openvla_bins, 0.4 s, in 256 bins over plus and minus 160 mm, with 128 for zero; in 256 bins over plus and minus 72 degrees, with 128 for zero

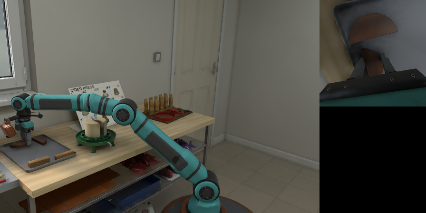R -733 191 1536, -4 96 28, 79 20 -58, 45. Base. Camera 671, 4 -96 -28

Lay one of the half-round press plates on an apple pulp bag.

169 82 112 127 151 135 82 128 128 128
